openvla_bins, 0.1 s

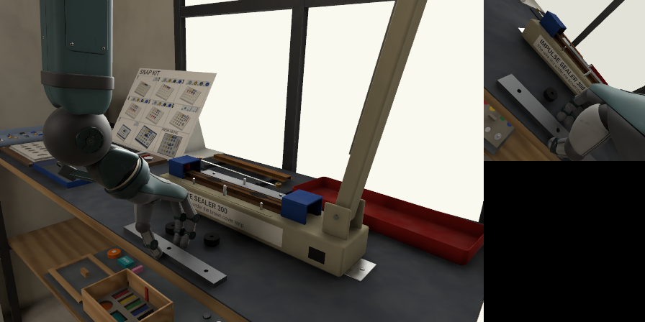R -119 135 567, 7 96 28, 66 -26 71, 31, tips 14 22 123, 22 68 126, 5 69 125. Base. Camera 310, 3 -96 -28

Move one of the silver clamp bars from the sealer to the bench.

128 127 128 128 128 128 87 128 130 128 128 128 128 128 127 128 128 128 128
